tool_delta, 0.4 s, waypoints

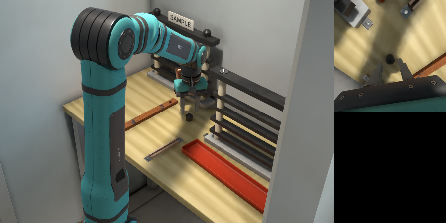R 85 898 1301, 0 100 0, -97 0 -22, 42. Camera 945, 0 57 82, 100 0 0

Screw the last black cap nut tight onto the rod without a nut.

R500500532
